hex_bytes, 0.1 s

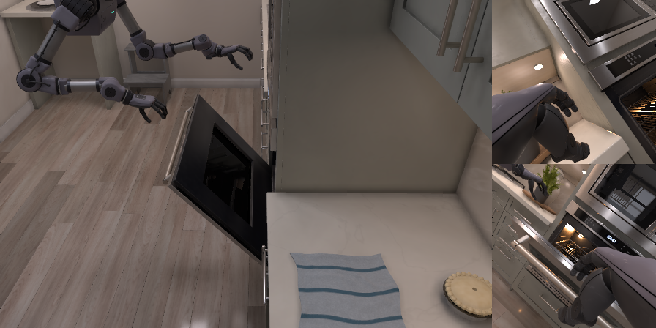R -400 840 1621, 34 94 5, 93 -34 14, 58, tips 15 10 124, 24 83 125, 5 83 125, -14 84 122, -36 84 110. L -13 763 2063, 69 64 -34, -62 77 18, 58, tips 15 -10 124, 24 -83 125, 5 -83 125, -14 -84 122, -36 -84 110. Base. Camera 1788, -1 56 83, 100 1 0

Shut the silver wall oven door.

8007DB8678008008006548008008008008008008008008008008008008008008007FA84A83F80080080065B800800800800800800800800800800800800800800800800800800
